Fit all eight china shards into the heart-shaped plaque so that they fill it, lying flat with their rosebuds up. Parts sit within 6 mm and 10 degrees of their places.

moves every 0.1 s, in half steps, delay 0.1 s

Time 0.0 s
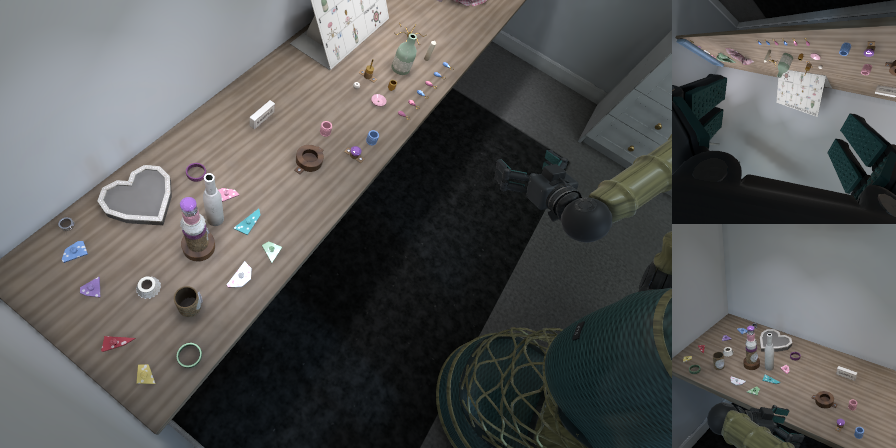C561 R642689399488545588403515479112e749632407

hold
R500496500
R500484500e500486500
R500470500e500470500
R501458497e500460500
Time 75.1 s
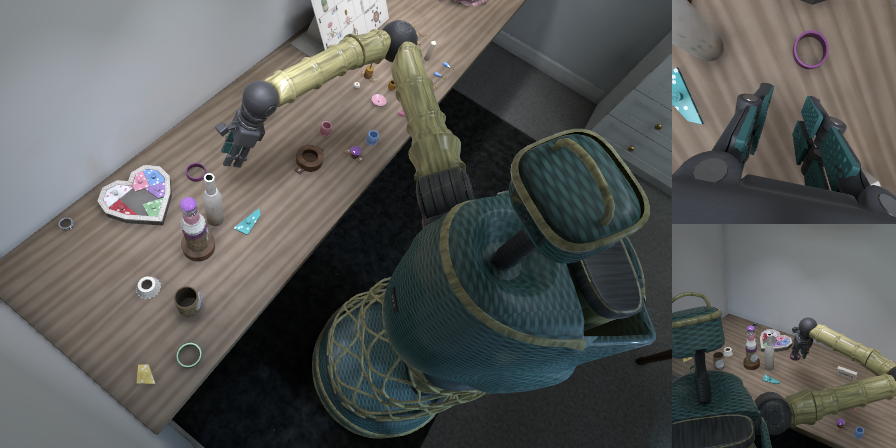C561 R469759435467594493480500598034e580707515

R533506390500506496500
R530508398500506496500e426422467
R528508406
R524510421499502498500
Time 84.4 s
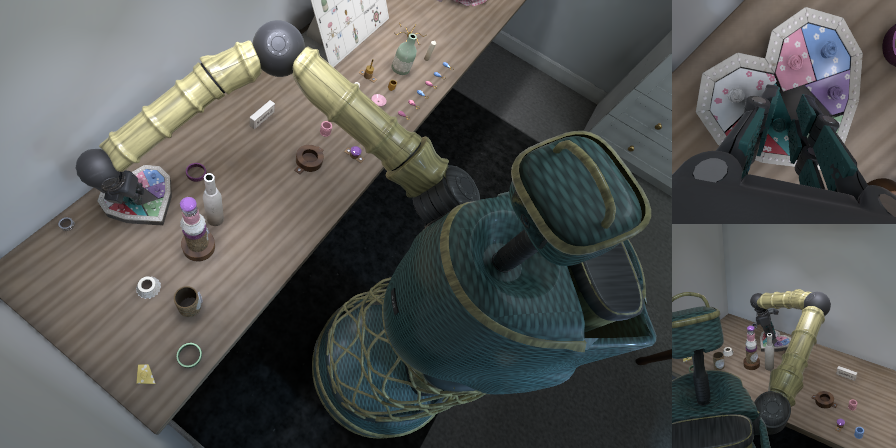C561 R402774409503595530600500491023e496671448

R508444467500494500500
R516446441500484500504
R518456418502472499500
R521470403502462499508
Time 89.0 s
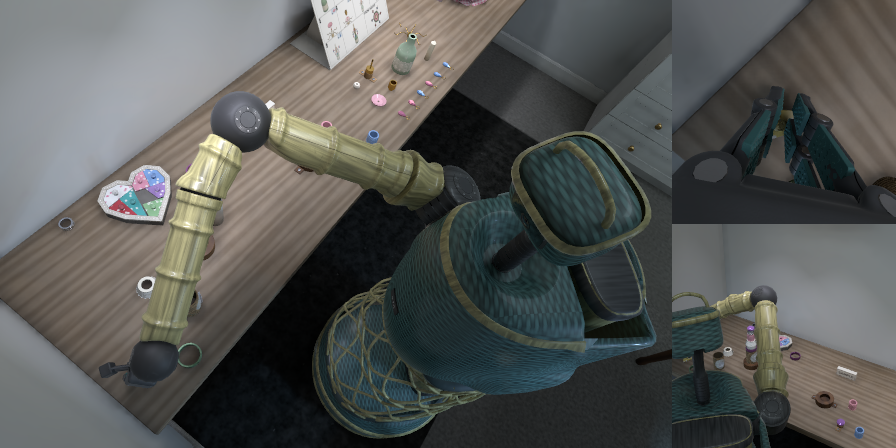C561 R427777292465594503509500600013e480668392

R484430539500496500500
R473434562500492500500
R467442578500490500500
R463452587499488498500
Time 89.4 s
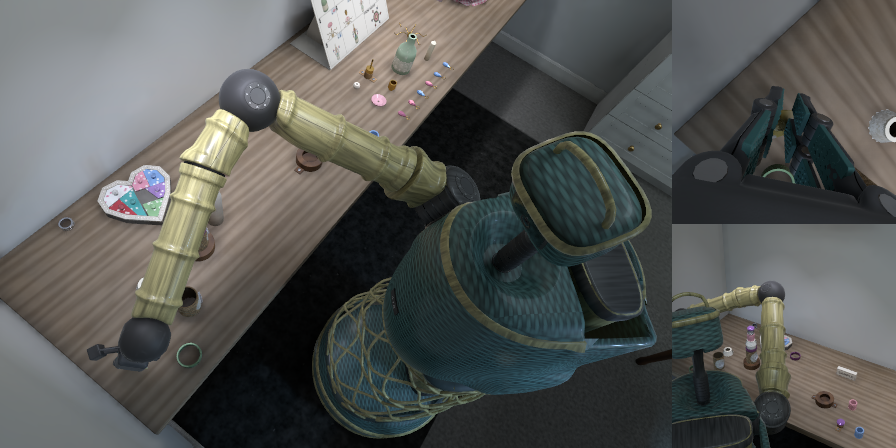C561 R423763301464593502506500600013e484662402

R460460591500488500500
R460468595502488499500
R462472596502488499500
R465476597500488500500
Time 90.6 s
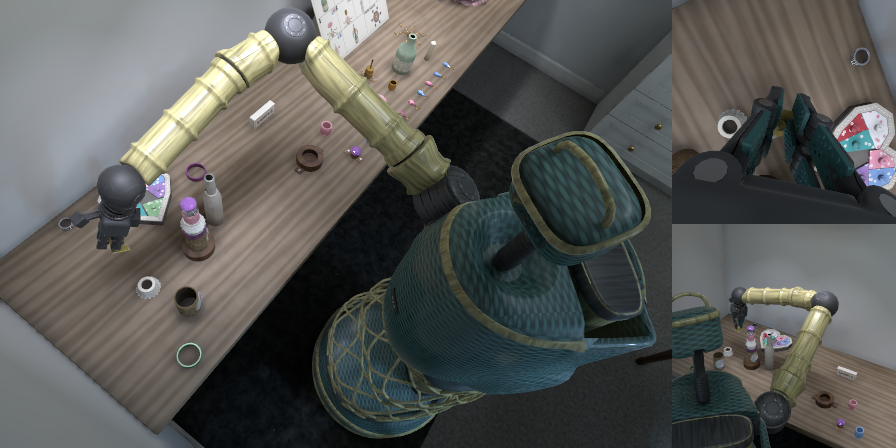C561 R404750366466594492478501598013e502668456

R505524602500488500500
R507530601499488498500
R509532600500488500500
R509532596500490500500
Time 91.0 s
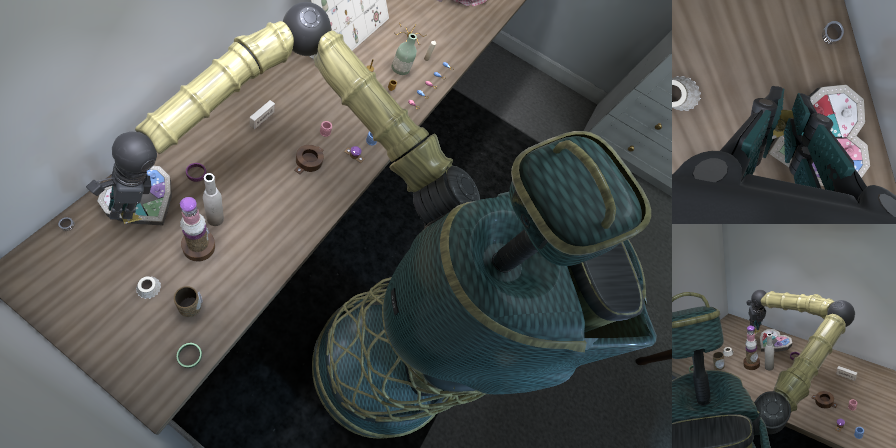C561 R405756389467594489469500595013e512675472

R509532587500492500500
R507534568
R506534548502498499500
R502528523
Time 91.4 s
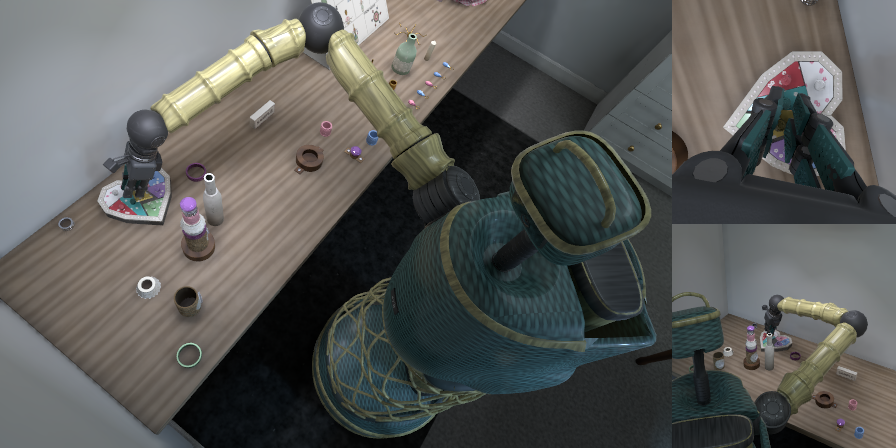C561 R406763408467594487463501593013e521681483

R501520506
hold
hold
hold
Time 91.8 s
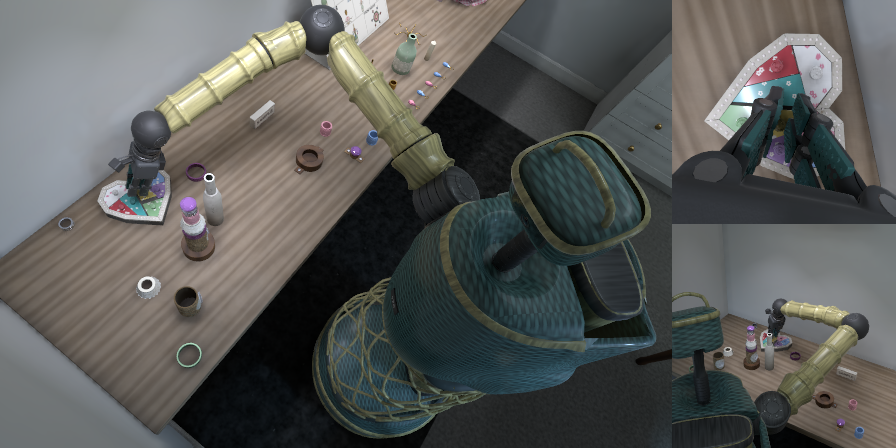C561 R407768411468594487463500593013e521683484

hold
R500500500
R500504500500498500500e502508504
R499508498e499512503
R499512498
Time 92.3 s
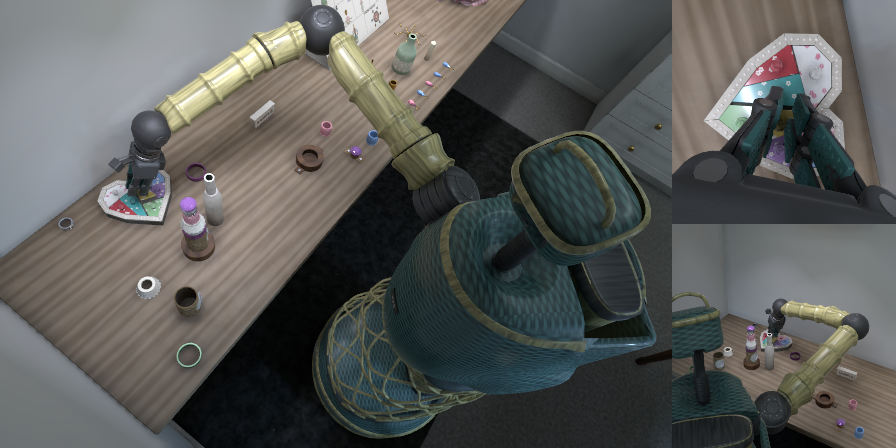C561 R407768411468594487462500593013e521684484

R501512497
R501510497
R502508499
R500510500
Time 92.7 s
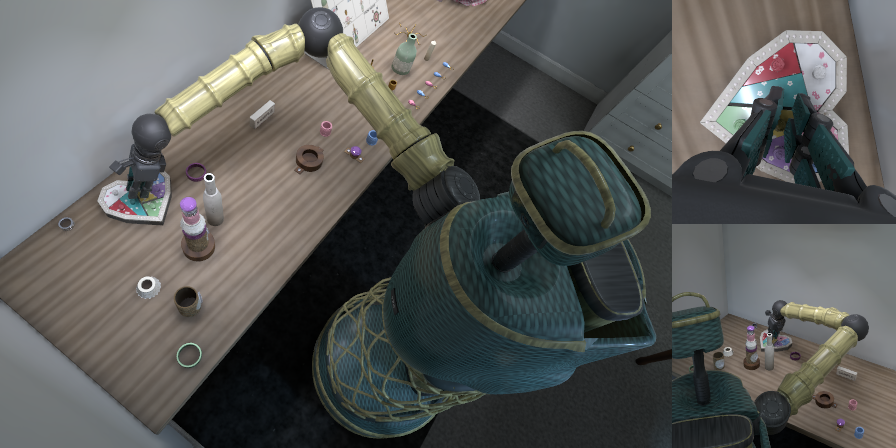C561 R406771411468594487462500593013e521686484

R500510500
R501510497
hold
R502498499
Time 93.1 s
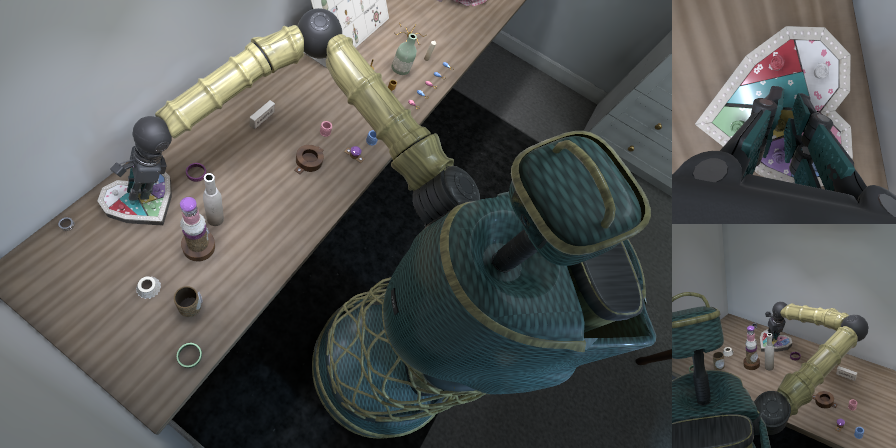C561 R406773411468594487462500593014e520686484

hold
hold
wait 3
R499500498500500500510
R499500498500500500509
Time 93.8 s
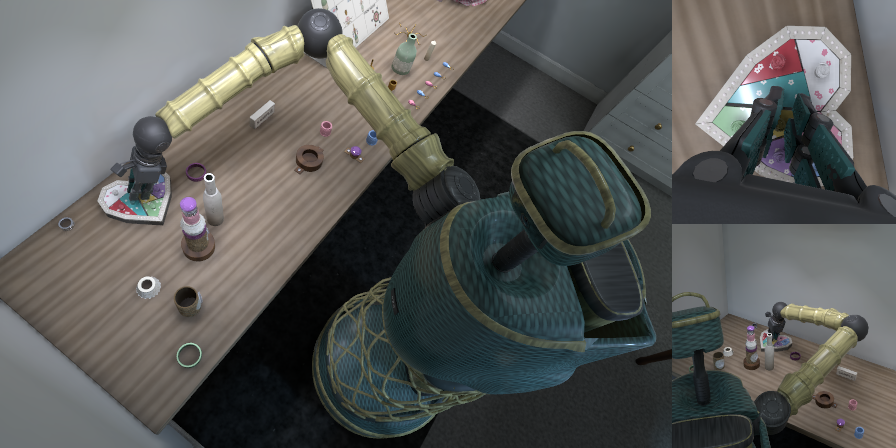C561 R406773411468594487462500593014e520686484

R502498499
R502498499
hold
hold
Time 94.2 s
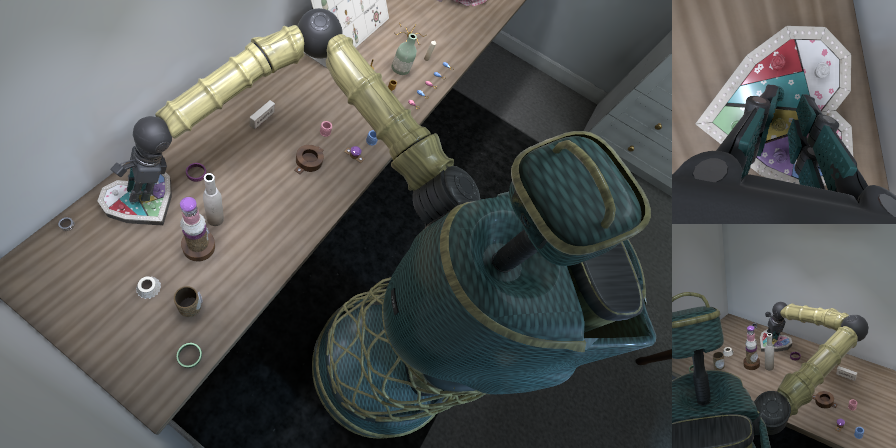C561 R406773411468594487462500593023e520686484

R502478499
R502454499
R507430501
R515416504500500500530
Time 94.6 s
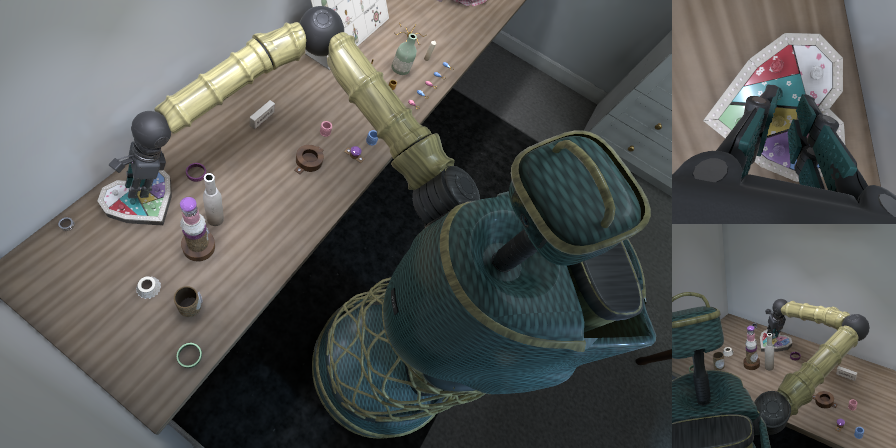C561 R407767411468594487462500593023e521685484

R521408507
R524410508500500500540
R521422507500500500540
R518438505502500499540
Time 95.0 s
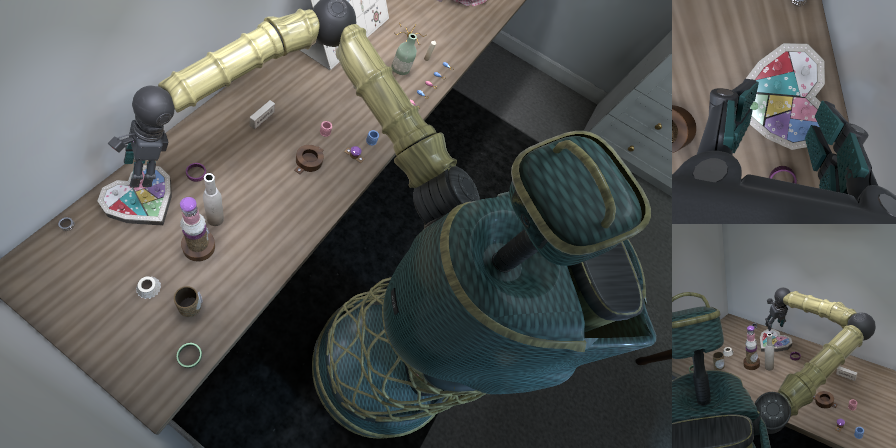C561 R411747413467594487462500593068e528679488

R512458503501500497536
R508476503
R503490501500500500500
hold
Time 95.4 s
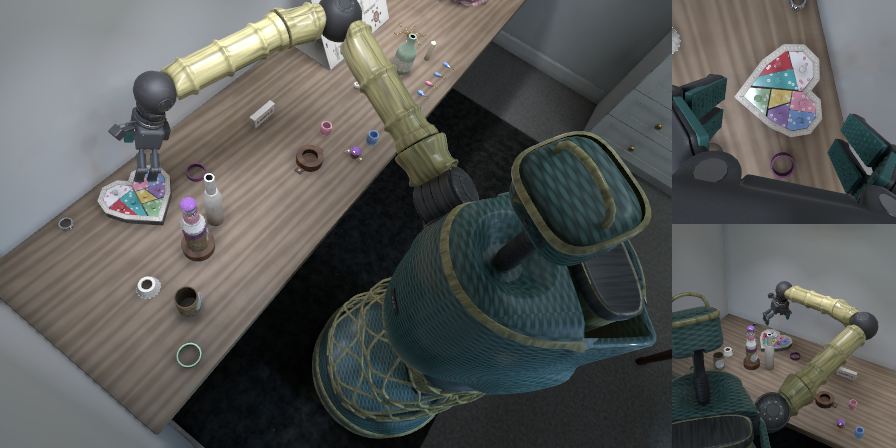C561 R414740414468594487462500593112e531676489

hold
hold
hold
hold
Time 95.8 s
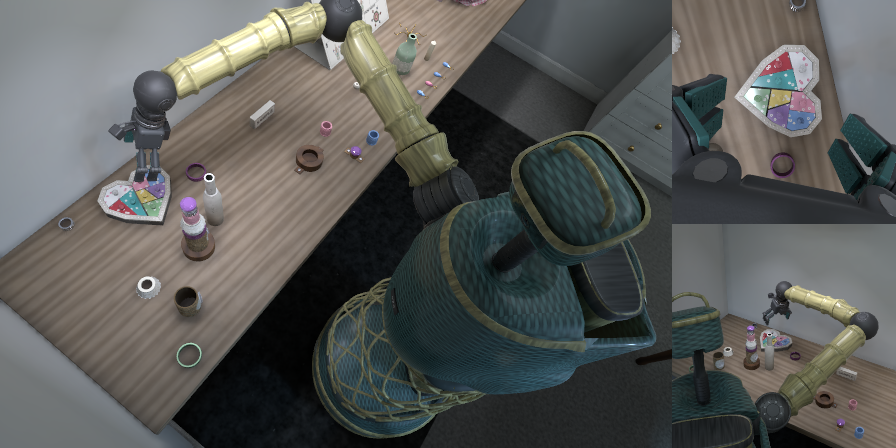C561 R414740414468594487462500593112e531676489

hold
hold
hold
hold
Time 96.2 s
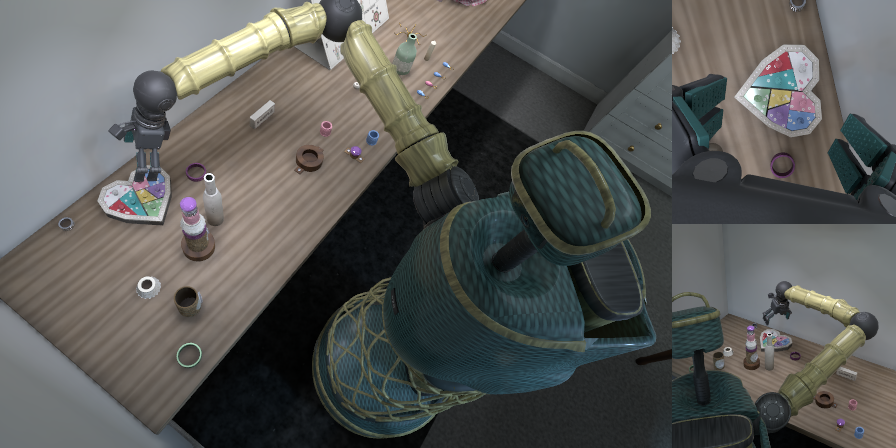C561 R414740414468594487462500593112e531676489

done
